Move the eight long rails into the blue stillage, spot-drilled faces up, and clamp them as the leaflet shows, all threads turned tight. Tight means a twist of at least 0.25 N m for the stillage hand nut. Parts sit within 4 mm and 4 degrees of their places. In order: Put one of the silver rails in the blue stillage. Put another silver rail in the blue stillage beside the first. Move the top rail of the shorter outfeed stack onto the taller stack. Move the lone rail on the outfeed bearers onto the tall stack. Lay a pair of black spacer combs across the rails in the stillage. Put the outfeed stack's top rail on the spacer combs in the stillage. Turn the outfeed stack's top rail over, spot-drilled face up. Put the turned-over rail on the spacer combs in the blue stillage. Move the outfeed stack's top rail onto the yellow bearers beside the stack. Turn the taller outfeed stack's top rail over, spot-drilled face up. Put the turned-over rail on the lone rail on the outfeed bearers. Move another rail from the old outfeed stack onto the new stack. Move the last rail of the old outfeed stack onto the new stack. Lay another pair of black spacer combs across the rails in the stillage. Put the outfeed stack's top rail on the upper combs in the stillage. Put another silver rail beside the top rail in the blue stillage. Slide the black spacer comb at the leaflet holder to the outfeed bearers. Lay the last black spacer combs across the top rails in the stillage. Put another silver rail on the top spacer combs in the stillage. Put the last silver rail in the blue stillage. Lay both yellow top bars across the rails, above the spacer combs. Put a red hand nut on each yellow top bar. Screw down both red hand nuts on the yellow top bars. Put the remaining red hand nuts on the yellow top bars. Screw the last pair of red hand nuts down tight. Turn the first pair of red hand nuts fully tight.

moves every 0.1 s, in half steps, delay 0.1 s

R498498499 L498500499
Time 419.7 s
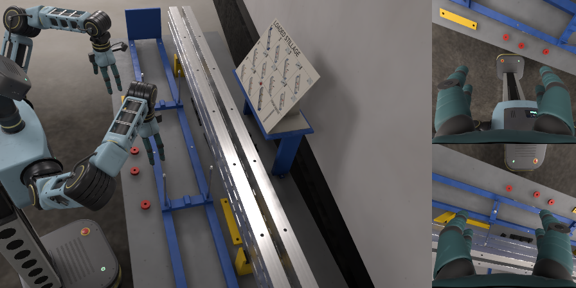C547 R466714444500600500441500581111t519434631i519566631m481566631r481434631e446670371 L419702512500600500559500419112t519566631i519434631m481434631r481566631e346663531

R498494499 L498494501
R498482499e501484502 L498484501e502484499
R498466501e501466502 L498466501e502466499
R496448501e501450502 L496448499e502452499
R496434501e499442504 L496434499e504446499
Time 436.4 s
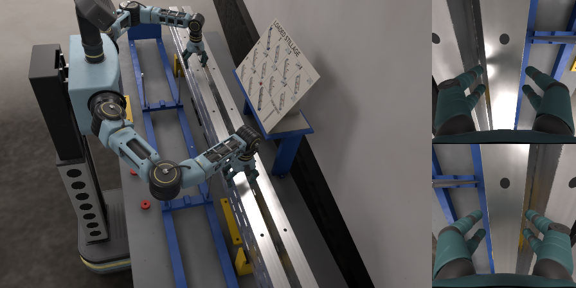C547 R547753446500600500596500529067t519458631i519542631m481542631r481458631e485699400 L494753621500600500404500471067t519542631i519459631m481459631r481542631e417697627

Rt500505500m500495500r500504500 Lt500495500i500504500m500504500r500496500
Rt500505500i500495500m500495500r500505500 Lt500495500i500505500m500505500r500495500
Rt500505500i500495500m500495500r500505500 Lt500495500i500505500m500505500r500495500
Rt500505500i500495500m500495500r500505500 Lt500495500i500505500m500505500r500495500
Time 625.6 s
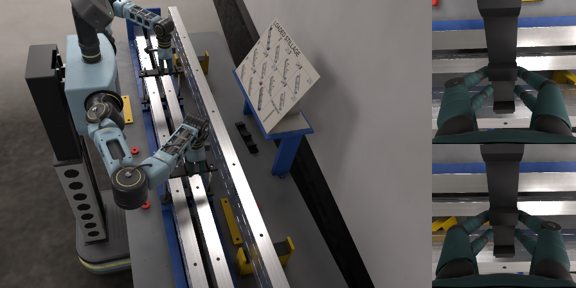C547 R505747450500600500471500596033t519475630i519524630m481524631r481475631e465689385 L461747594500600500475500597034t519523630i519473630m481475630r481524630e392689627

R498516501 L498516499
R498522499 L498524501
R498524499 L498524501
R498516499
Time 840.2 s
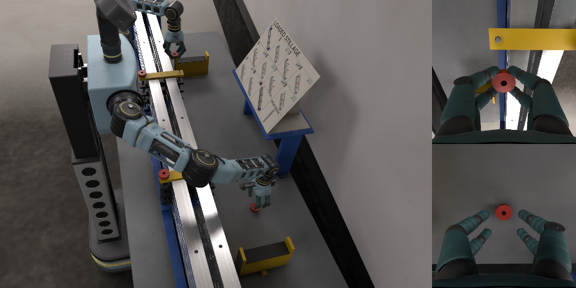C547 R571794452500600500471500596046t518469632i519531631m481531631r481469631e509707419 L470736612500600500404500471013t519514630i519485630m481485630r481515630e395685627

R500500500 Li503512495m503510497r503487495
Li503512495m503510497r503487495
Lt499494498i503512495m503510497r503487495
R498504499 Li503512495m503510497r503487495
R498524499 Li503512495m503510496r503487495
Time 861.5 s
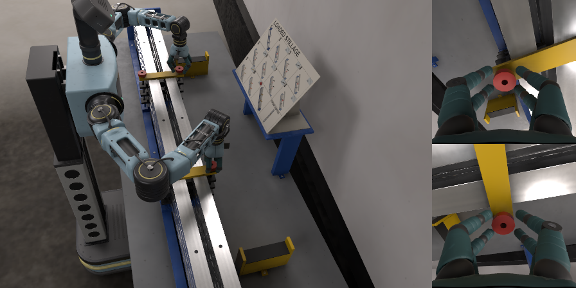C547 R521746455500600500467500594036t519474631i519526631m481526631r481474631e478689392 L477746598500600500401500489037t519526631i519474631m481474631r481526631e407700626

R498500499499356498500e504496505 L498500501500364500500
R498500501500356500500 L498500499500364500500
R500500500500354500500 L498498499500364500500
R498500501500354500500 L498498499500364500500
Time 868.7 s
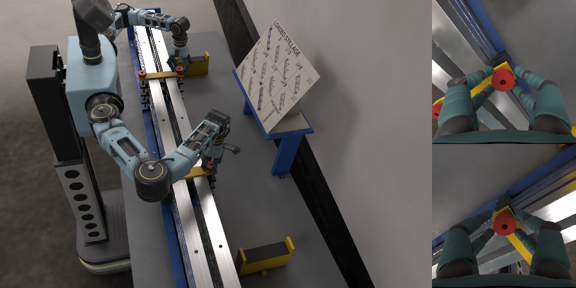C547 R521746455500600500473500404037t519473631i519527631m481527631r481474631e478689392 L478746598500600500597500475037t519525630i519473631m481473631r481526631e407701626

R496500499500452500500e501494502 L498500499500452500500i500502500m500501500
R498500501500412500500 L498500499500412500500
R498498501500382500500 L498498499500380500500e501492502
R498498501500370500500 L498498499500368500500
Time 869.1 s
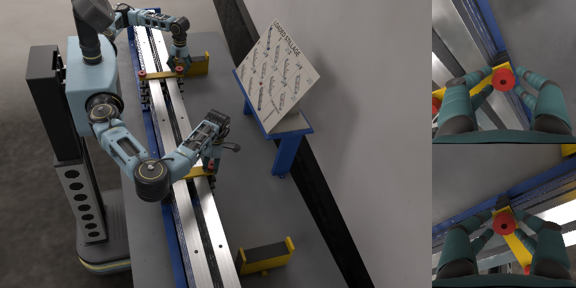C547 R521746455500600500502500400036t519473631i519526631m481526631r481474631e478689392 L477746598500600500600500505036t519525630i519474631m481474631r481526631e407700626

R498498499500366500500t500501500e500498500 L498498501500366500500
R498498499500364500500 L498498501500364500500
R499498498502364499500 L498498501500364500500
R498500499500364500500 L498500499500364500500
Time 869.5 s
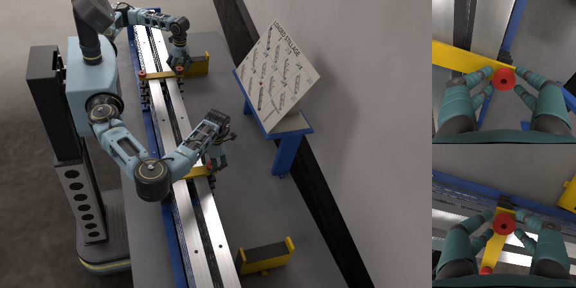C547 R521746455500600500571500430036t519474631i519526631m481526631r481474631e478689392 L477746598500600500568500573035t519525630i519474631m481474631r481526631e406699627

R498500499500364500500 L498500499500364500500
R498498501500364500500 L498500499500364500500
R498498501500364500500e501494502 L498498501500364500500
R498500499500364500500 L500498500500364500500
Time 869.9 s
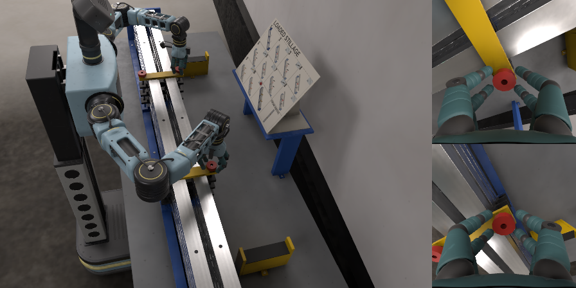C547 R521746455500600500600500500036t519474631i519526631m481526631r481474631e478689392 L477746598500600500497500600035t519525630i519474631m481474631r481526631e406700626

R498500499500364500500 L500498500500364500500
R498500499500364500500 L498500499500364500500
R500498500500364500500 L498500499500364500500
R500498500500364500500 L498498499500364500500
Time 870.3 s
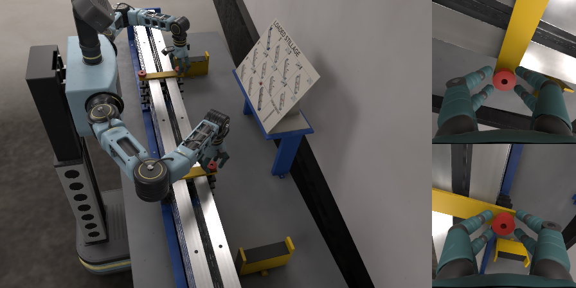C547 R521746455500600500571500570036t519474631i519526631m481526631r481474631e478689392 L477746598500600500428500569035t519525630i519474631m481474631r481526631e407700626

R500498500500364500500 L498498499500364500500
R498500499500364500500e501496502 L498498499500364500500
R498500499500364500500 L498500499500366500500
R498498499500364500500 L498500501500366500500
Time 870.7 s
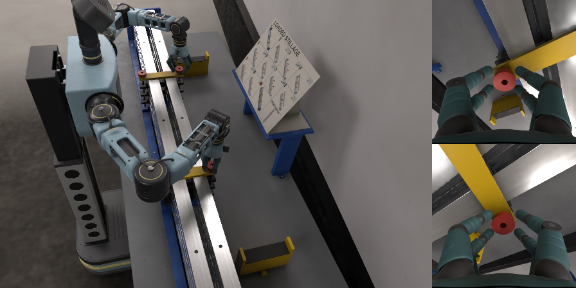C547 R521746455500600500501500600036t519474631i519526631m481526631r481474631e478689392 L477746598500600500400500498035t519525630i519474631m481474631r481526631e407701626

R498498499499366498500 L498500501500364500500
R498498501499366498500 L498498501500364500500
R498500501499364498500 L498498499502364499500
R498500501500364500500e503496503 L498498499502364499500
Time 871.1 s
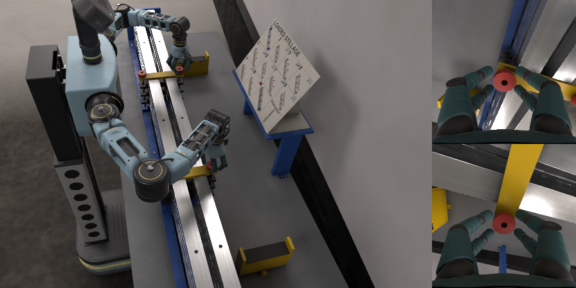C547 R521746455500600500431500572036t519474631i519526631m481526631r481474631e478690392 L477746598500600500430499429035t519526630i519474631m481474631r481526631e407701626

R498498499500364500500 L498498499502364499500
R498498499500364500500 L498498501499364498500
R498500499499364498500 L498500501499364498500
R498500499499364498500 L498500499500364500500
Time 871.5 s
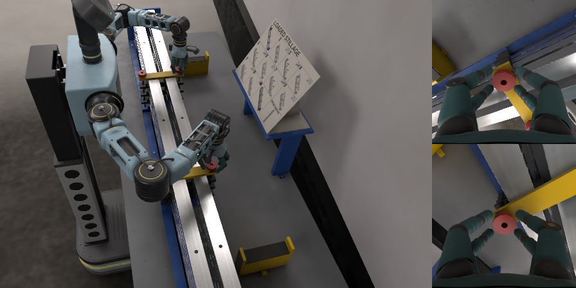C547 R521746455500600500400500503036t519474631i519526631m481526631r481474631e478689392 L477746598500600500500500400035t519525630i519474631m481474631r481526631e406701626

R498500499499364498500 L498500499500364500500
R498498499500374500500 L498500499500374500500
R498498501500412500500e502494501 L498498499500412500500e501504502
hold
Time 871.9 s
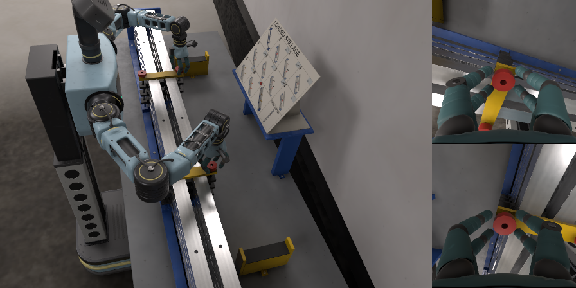C547 R521746455500600500425500434036t519474631i519526631m481526631r481474631e478690392 L477746598500600500568500427035t519525630i519474631m481474631r481526631e406702626

L498498501500484500500
R498498499500496500500
hold
hold
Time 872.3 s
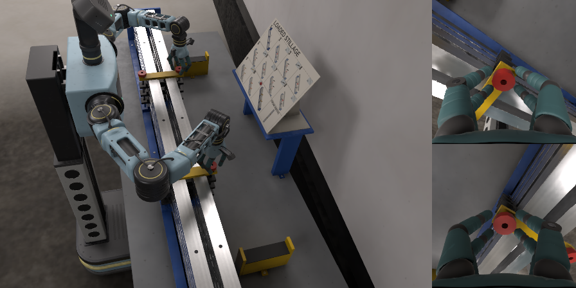C547 R521746455500600500434500425036t519474631i519526631m481526631r481474631e478689392 L477746598500600500577500436035t519525630i519474631m481474631r481526631e407702626

Rt500501500i500499500m500498500r500501500
Rt500505500i500495500m500495500r500505500 Lt500496500i500504500m500504500r500496500
Rm500495500
Rt500505500i500495500m500495500r500505500 Li500504500m500504500
Rt500505500i500495500m500495500r500505500 Lt500496500i500504500m500504500r500496500
